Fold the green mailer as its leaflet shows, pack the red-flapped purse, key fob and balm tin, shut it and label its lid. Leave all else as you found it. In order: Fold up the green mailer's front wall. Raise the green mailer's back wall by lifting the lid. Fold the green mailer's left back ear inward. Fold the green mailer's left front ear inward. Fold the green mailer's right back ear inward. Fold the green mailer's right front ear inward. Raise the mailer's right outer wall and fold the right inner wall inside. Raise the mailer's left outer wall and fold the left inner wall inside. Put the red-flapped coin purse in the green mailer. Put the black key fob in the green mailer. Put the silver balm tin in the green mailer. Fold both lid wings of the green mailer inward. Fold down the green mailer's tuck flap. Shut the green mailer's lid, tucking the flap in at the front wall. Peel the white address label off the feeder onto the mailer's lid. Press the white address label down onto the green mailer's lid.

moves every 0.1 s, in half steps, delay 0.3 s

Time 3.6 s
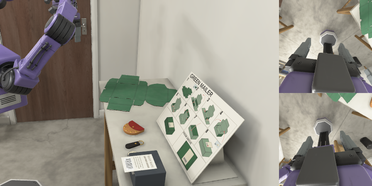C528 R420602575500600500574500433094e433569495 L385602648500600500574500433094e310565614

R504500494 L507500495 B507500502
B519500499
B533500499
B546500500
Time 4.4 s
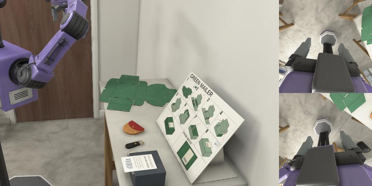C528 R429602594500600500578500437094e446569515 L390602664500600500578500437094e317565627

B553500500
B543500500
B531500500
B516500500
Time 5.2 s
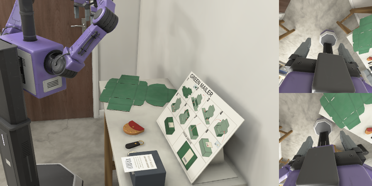C528 R451602621500600500578500437094e467569541 L412603691500600500577500437094e339565653

R507502502 L507502502 B495500452
R506502498 L506500500 B494500441
B494500434
B493500428
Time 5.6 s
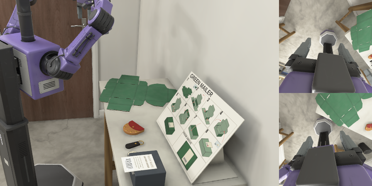C528 R454602610500600500571500430094e463569529 L423602684500600500571500430094e346565654

R499498496 L499498496 B492501424
B492501421
B492501420
B492501422
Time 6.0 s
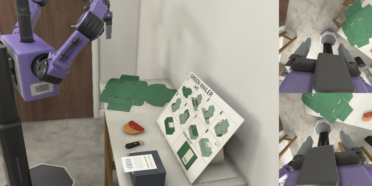C528 R460602587500600500555500416094e452569506 L445602666500600500555500416094e364565653

L500500500 B493501426
B494501433
B494500440
B494500449
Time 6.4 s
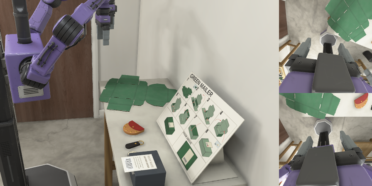C528 R461602561500600500534500406094e435569485 L464602641500600500534500406094e383565647

B496500459
R499500503 B497500471
L499500503 B498500483
R502500506 L498500507
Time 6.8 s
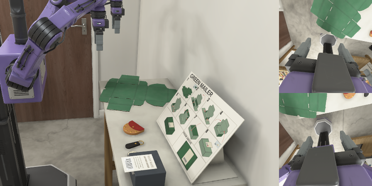C528 R458602544500600500519500402094e421569473 L474602623500600500519500402094e394565641

L498500507
hold
hold
hold
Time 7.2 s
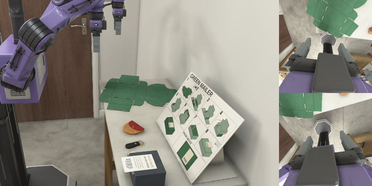C528 R457602541500600500516500401094e418569471 L475602620500600500516500401094e396565640

hold
R503500501
R510502503499504496500
R524508506499508492500
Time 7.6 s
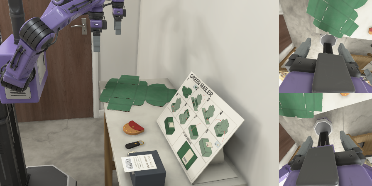C528 R457602541500600500516500401094e418569471 L475602620500600500516500401094e396565640

R540512509499512485500
R556518513501518480500
R573520517501522474500
R586524523503526469500
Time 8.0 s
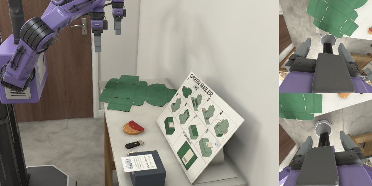C528 R461603542504600499513499401094e419569472 L475602620500600500516500401094e396565640

R601526530506530464500
R612526537508532459500
R623524543513532455500
R633522552519532448500
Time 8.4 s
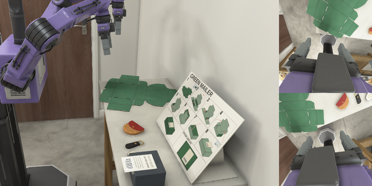C528 R475607546521598499497499400094e422570476 L475602620500600500516500401094e396565640

R640516565527528441500
R646506580534524436500
R646492597540514431500
R639480614546504429500
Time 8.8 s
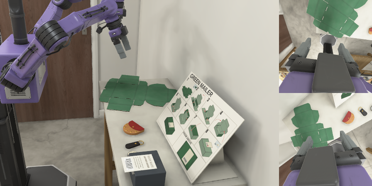C528 R498611554548588501479512403094e429574482 L475602620500600500516500401094e396565640

R622470631550492430500
R594468648554478435500
R562472665557464442500e542556548
R526484676557450453500e538558550
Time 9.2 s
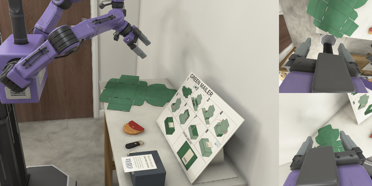C528 R522609573579560516485544411094e437581491 L475602620500600500516500401094e396565640

R486502685551438466500e534562551
R450524685543426477500e531564553
R420544678531420486500e526566552
R395558659513414489500e522566547
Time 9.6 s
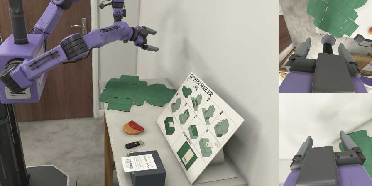C528 R530605602582524551522570432094e444590501 L475602620500600500516500401094e396565640

R382568634493414481500
R381574603472416470500e510552539
R391584569456422457500e505538537
R411604536439430450500e502530533
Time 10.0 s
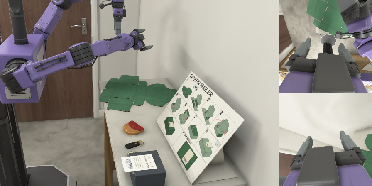C528 R514614631549511586555573459094e448601510 L475602620500600500516500401094e396565640

R436622507429438448500e501532532
R467630480425450449500e501530530
R495636457422462452500e500528528
R517628438421472455500e497520527
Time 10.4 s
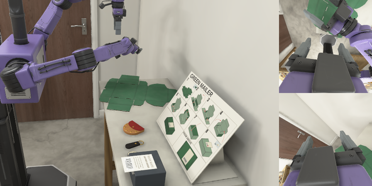C528 R497630640515532594587541472094e448607516 L475602620500600500516500401094e396565640

R536616425421482459500e495520527
R549600415424490462500e495518526
R556580410429496465500e496518523
R560562409434500467500e494514519
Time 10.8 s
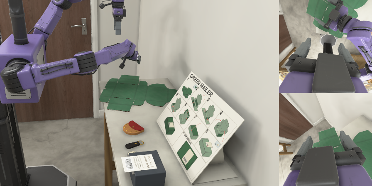C528 R499653631512568572598504481094e448612520 L475602620500600500516500401094e396565640

R557544414442504471500e494510517
R552528423450506474500e494506517
R544518434459506477500e499510513
R535510446468506482500e497506510
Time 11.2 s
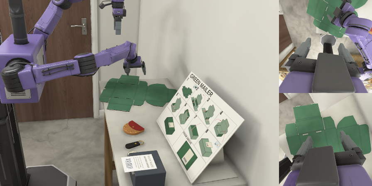C528 R509666616527587541596477486094e447615523 L475602620500600500516500401094e396565640

R528506460475506486500e497506510
R518502474484504491500e497502508
R508500486e500500506
Re501498502
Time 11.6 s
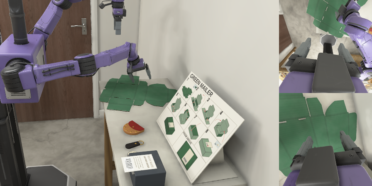C528 R516668605539590520592463489094e447616525 L475602620500600500516500401094e396565640

hold
hold
R500500500500500500460 L501516504501504497494
R500500500500500500460 L504536511502510495481
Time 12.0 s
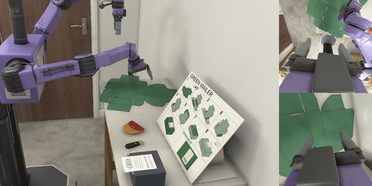C528 R517668604540590517591461489094e447616526 L475602620500600500516500401094e396565640

R500500500500500500460 L509564518505518490500
R501500502500500500460 L512586525506524487486
R501500502500500500460 L513602529507528485500e487520561
R500500500500500500479 L513610529508530482486e490526564
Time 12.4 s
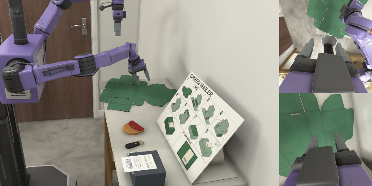C528 R517668604540590517591461489052e447616526 L476607621503600501511501401075e395566643

L514612531508530482500e492532563
L515612529508530482485e496534557
L515612529508530482500e499538554
L515614529510532481486e500540551
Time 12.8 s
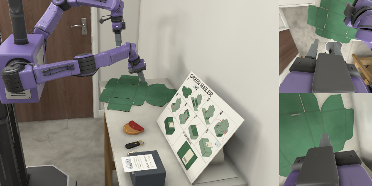C528 R517668604540590517591461489000e447616526 L478626627513599505494505400047e393570654

L514614531510532481500e501542549
L514612531508532482490e504544545
L513608529507530485500e507544540
L512600525507526485494e506542534
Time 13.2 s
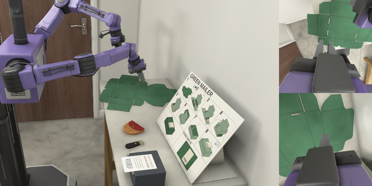C528 R517668604540590517591461489000e447616526 L481646632525597507477513404018e393577663

L510580520506522487500e505536526
L508558514505516490500e504526518
L505532509e502514510
hold
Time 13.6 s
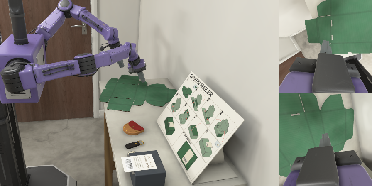C528 R517668604540590517591461489000e447616526 L483664636534594505462519409000e394584669

L500502500
hold
hold
R498516501 L500516500
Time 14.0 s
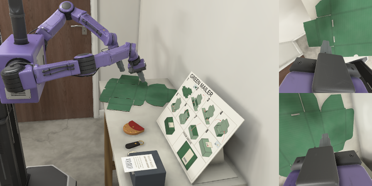C528 R517668604540590517591461489000e447616526 L484668637537593505459521411000e395586670

R498534501 L501534502
R499556503 L499558503
R501568502 L499568503e522522500
R501566502 L498566501e522522500
R500552500 L498552501e517518500
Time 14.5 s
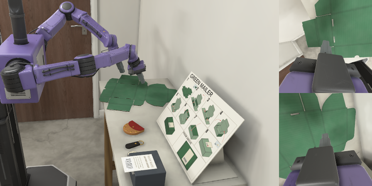C528 R517673604541590517591461489000e447618526 L484673638537593505459521411000e396587670

R498538501 L499538498e515514499
R499528498 L497528497
R495518491501496504500 L491518486500496500500
R491510482501492508500 L481508473500492500500
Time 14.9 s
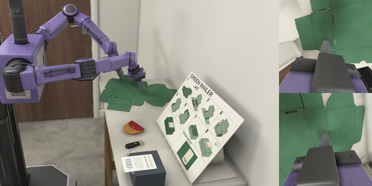C528 R517683604540590517591461489000e447622527 L484683638537593505459521411000e400591670

R488506473501486515500e515508460 L471506457500486500500
R485506467502482516500 L465506447500484500500
R485506465501482519500 L461506442500482500500
R485506465501482519500 L461506442501482502500e513474461
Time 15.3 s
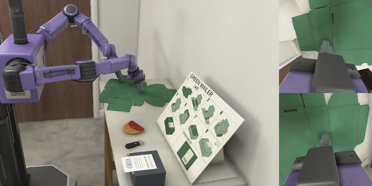C528 R515685602536591519593464493000e448623523 L481685635537593507463522410000e401589668

R483506466499482520500 L461508442499482503500
R483506466498482518500 L461508442499482503500
R483508466498482518500 L462506439498482501500
R481506467498482518500 L462506439498482501500
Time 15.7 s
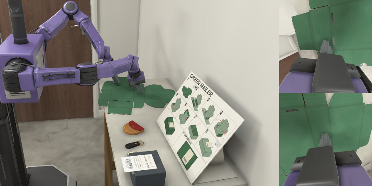C528 R512685597524594523597475503000e450625516 L475685625537592512473523406000e403583661

R480506465498482518500 L464506439499482503500
R481506467496482518500 L465508441499482503500e518484451
R482508468496484517500 L466506444499484503500
R484506474497486514500 L471506451498486501500
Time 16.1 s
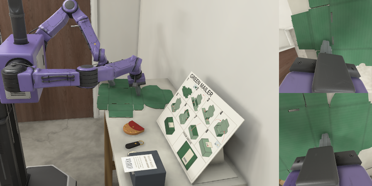C528 R509685591512596524598484514000e451625512 L469685615536592515483522404000e406579652

R489506483497490510500 L481506467
L489506483
L495506493499498503500
L499506498
